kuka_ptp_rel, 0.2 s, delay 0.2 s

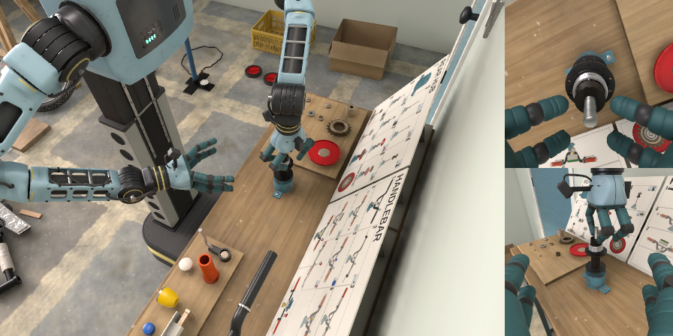R joints -38 65 -24 124 27 22 91, 320 -134 173, 63 76 -17, 77 -64 -1, 112, tips 19 -66 131, 19 66 131, -19 66 131, -19 -66 131. L joints 82 7 -108 77 -94 70 137, 457 -23 133, 0 0 -100, 42 91 0, 32, tips 19 25 109, 19 -24 109, -19 -24 109, -19 24 109. Torso joints 821. Base. Camera 706 -572 905, -33 51 -80, 88 48 -7

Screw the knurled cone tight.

L: PTP_REL {A1 0.00, A2 0.06, A3 0.06, A4 0.08, A5 -0.03, A6 0.09, A7 0.96}
L: GRIP(33.1)
